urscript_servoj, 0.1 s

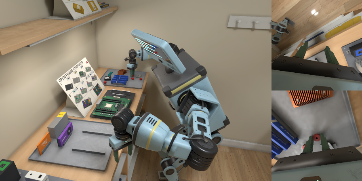R joints 123 110 -89 107 -90 90 -145, 298 -622 24, 0 1 -100, -62 -79 0, 24. L joints 143 74 -97 109 -81 99 -27, 459 411 113, 1 0 -100, 89 46 1, 58. Torso joints 317. Base. Camera 492 1002 786, -12 -86 -50, -99 13 2
servoj([2.1410, 1.9196, -1.5603, 1.8616, -1.5625, 1.5778, -2.5358]) # right
rq_move(199) # right
servoj([2.4925, 1.2869, -1.7016, 1.9035, -1.4180, 1.7266, -0.4685]) # left
rq_move(122) # left
set_torso([0.317])
set_base([0.000, 0.000, 0.0000])

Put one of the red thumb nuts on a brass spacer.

servoj([2.1423, 1.9209, -1.5429, 1.8620, -1.5575, 1.5957, -2.5366]) # right
rq_move(255) # right
set_base([0.000, 0.000, 0.0002])
